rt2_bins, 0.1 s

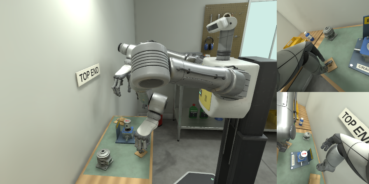R 571 76 255, 0 0 -100, 64 77 0, 59, tips 13 14 134, 25 89 136, 7 89 135, -11 43 71. L 452 262 39, 0 0 -100, -54 -84 0, 10, tips 15 -32 134, 17 -69 135, 7 -47 80, -11 -43 71. Base. Camera 379 837 522, 14 -93 -33, -99 -14 -3

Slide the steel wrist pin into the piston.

0 128 128 128 128 128 128 87 128 128 128 128 128 128 128 128 128 128 128 128 128 128 125 128 128 128 229 128 128 128 128 128 128 128 128 128 128 128 128 128 128 128
